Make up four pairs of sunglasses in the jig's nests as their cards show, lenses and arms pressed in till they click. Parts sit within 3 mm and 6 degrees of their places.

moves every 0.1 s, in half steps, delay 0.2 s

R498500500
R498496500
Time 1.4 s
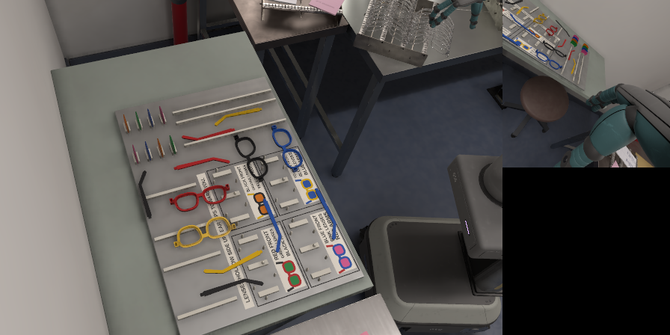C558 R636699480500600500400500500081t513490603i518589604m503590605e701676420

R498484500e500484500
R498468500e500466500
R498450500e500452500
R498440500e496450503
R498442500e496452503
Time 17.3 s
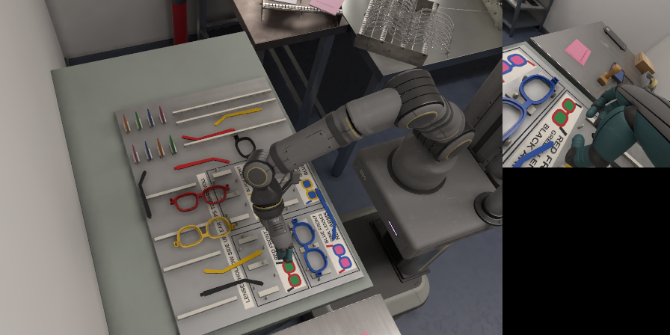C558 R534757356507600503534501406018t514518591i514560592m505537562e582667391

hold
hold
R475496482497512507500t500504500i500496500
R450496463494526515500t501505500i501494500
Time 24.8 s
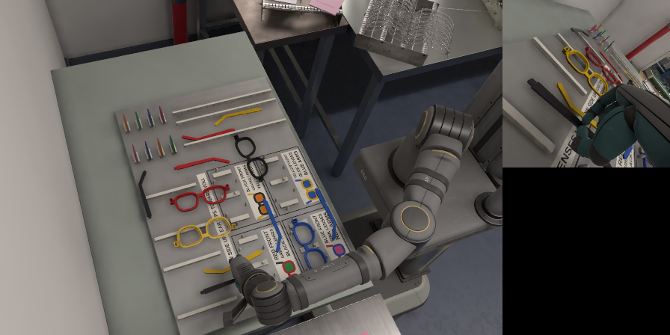C558 R511766340498600505464495593000t515530591i516546592m506538553e592718353

hold
R495496533e517506493
R494492568498498500500e536504482
R491486601498494500500e552500480
R492480619498494500500e542494483
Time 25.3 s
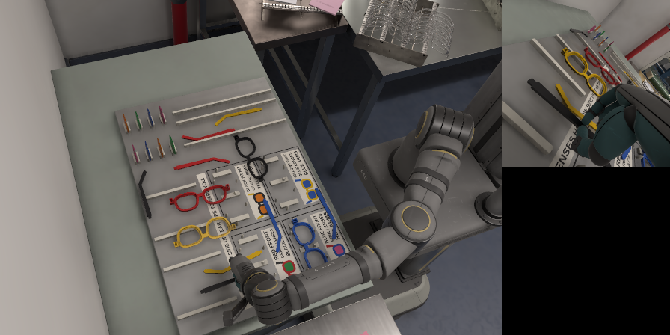C558 R511766341499600505464495593000t515530591i516546592m506538553e593717352

R491476627498494500500
R492474631498494502500
R492478631498494502500
R492480631500494502500e496484501
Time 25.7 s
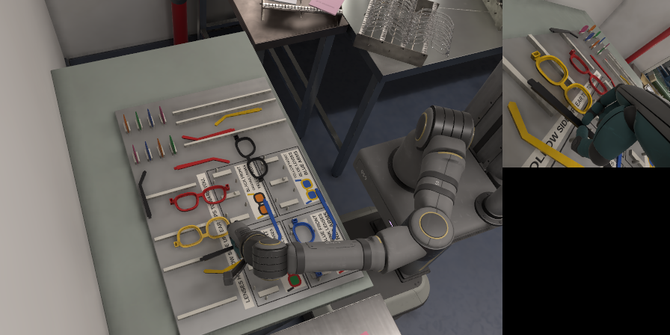C558 R509762361498600503461496592000t515530591i516546592m506538553e600716349

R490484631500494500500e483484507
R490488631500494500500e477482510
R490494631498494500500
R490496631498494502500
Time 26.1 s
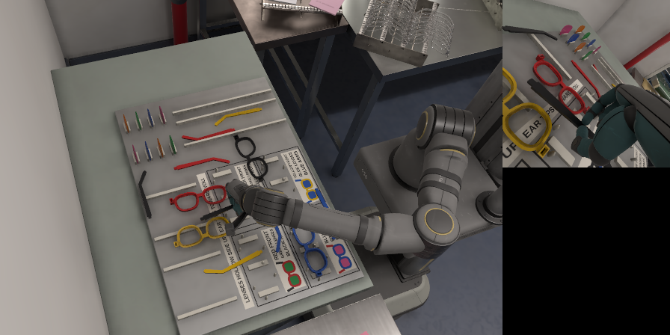C558 R508759388497600502457497590000t515530591i516546592m506538553e599711350

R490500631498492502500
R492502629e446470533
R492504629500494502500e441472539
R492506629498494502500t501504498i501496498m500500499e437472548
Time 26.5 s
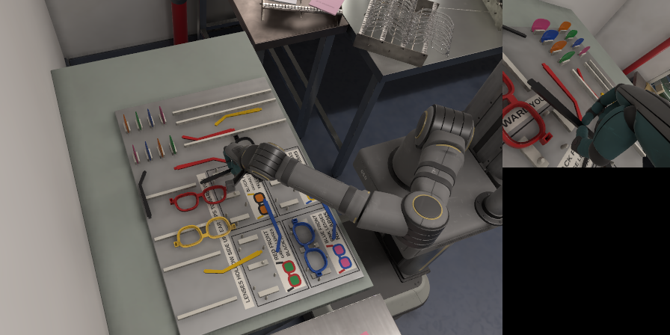C558 R506758412497600500453498588000t515531590i516545591m506538553e590705355

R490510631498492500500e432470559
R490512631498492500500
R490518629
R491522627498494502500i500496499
